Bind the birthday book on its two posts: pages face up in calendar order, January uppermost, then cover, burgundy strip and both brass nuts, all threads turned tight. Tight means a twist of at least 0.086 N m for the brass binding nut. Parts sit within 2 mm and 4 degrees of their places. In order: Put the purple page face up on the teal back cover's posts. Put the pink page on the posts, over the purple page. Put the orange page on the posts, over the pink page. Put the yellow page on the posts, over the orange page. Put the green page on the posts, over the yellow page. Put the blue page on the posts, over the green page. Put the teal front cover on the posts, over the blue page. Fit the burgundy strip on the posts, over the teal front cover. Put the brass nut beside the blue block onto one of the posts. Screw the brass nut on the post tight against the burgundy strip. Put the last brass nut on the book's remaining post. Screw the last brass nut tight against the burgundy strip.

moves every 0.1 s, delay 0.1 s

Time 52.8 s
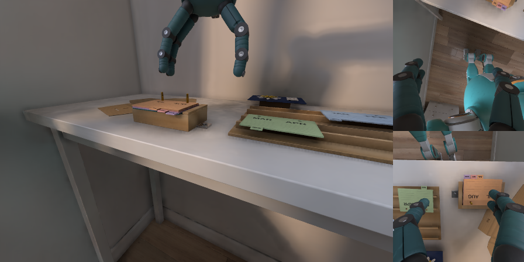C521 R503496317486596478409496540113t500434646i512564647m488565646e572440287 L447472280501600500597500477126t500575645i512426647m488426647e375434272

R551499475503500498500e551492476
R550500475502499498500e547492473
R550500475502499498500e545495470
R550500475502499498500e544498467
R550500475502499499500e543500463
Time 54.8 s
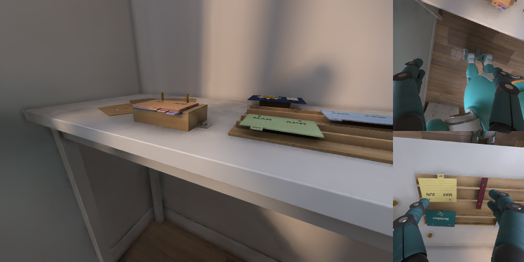C521 R611498264497600501407497536113t500434646i512564647m488565646e631445192 L447472280501600500597500477126t500575645i512426647m488426647e375434272

R519527492
R508524497
R502516499
R499508500
hold
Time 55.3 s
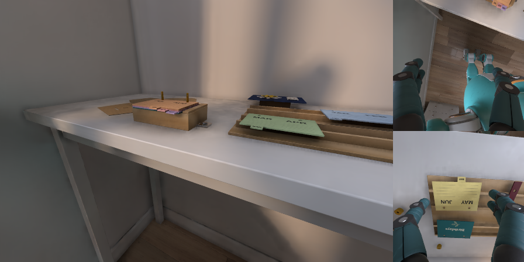C521 R621510260498600500406498535113t500434646i512564647m488565646e629445185 L447471280500600500597500477126t500575645i512426647m488426647e375434272

hold
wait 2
R502505500501500500500
R503510500
R502511500
R501509500500501500500
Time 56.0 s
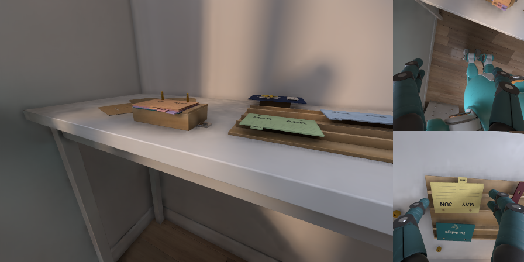C521 R622512260498600501406498535113t500434646i512564647m488565646e629445185 L447471280500600500597500477126t500575645i512426647m488426647e375434272

R500508500
R500506500
R500503500
hold
Rt500504500i500497499m500495500
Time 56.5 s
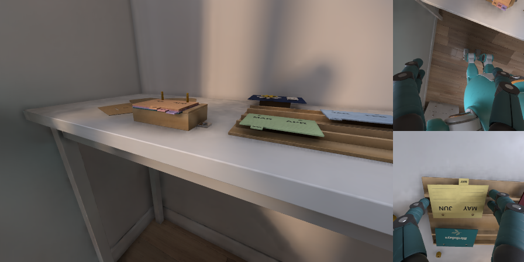C521 R622516260498600501407498536113t500434646i512564647m488565646e629444186 L447471280500600500597500477126t500575645i512426647m488426647e375434272

Rt500505500
Ri500496500m500495500
Rt500503500i500495500m500496500
Rt500501500
Rt500501501i500498501m500497501
Rt500505501i500497501m500495501
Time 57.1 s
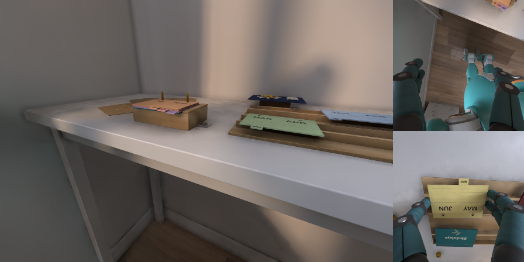C521 R622516260498600501407498536104t500438645i512560646m488559646e630444186 L447471280500600500597500477126t500575645i512426647m488426647e375434272

Rt500506502m500496501
Rt500508501i500494501m500495501
hold
Rm500494500
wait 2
R500498500
R500494500
R500488500
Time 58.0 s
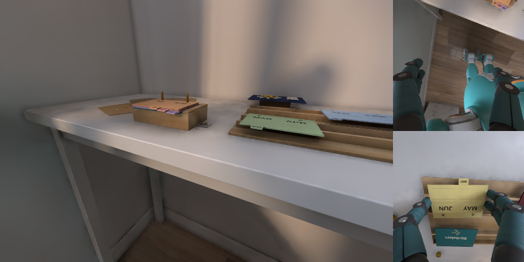C521 R622516260498600501407498536102t500439646i512559647m488558646e629444186 L447471280500600500597500477126t500575645i512426647m488426647e375434272

R499482501e501505498
R493473503e502504501
R486468506
R472470512
R460475518
